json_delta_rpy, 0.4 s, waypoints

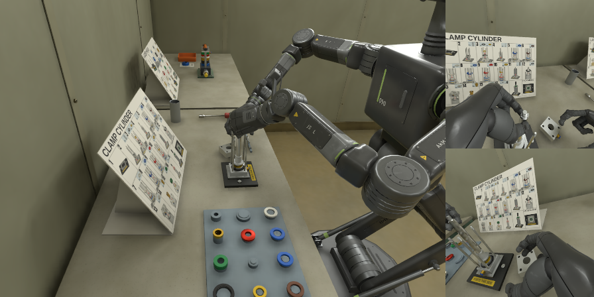R 512 -186 83, 0 85 -53, 100 0 0, 60, tips 15 9 124, 24 84 125, 6 84 125, -10 40 66, -22 39 59. L 549 -26 190, -1 -67 -74, -100 -1 2, 4, tips 15 -33 124, 16 -58 125, 6 -45 63, -10 -42 56, -22 -42 51. Base. Camera 678 780 614, -8 -85 -53, -100 8 2

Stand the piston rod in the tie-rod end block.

{"right": {"position": {"x": 0.0, "y": 0.0, "z": 0.1}, "thumb": {"thumb_x": 0.1, "thumb_y": -0.8, "thumb_z": 0.0}, "index": {"index_x": 0.0, "index_y": -0.7, "index_z": 0.0}, "middle": {"middle_x": 0.0, "middle_y": -0.7, "middle_z": 0.0}, "ring": {"ring_x": -0.1, "ring_y": 0.8, "ring_z": -0.5}, "little": {"little_x": 0.2, "little_y": 0.0, "little_z": 0.1}}, "left": {"position": {"x": -2.4, "y": 0.0, "z": -6.2}, "grip": 0.00, "thumb": {"thumb_x": 1.5, "thumb_y": -10.5, "thumb_z": -3.0}, "index": {"index_x": 1.5, "index_y": 10.0, "index_z": -3.0}, "middle": {"middle_x": 0.0, "middle_y": -0.1, "middle_z": 0.0}, "ring": {"ring_x": -0.1, "ring_y": -0.6, "ring_z": -0.1}, "little": {"little_x": 0.5, "little_y": 0.4, "little_z": 0.2}}}
